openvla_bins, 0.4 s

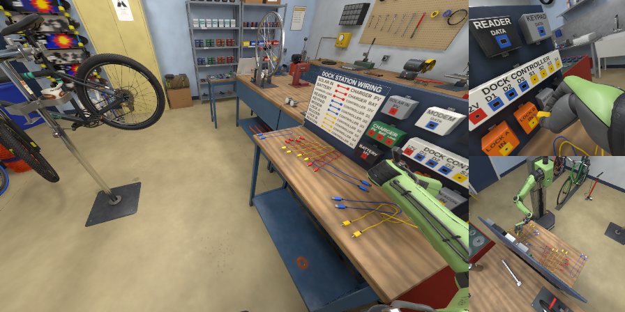R 656 94 568, 59 9 80, 74 35 -58, 2, tips 16 34 124, 16 57 124, 7 45 63, -10 43 56. Base. Head -8 39. Camera 602, 0 -77 -64

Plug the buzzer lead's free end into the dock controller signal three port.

173 135 63 119 181 188 0 130 138 122 131 119 121 128 128 128 128 128 128 128 128 128 128 128
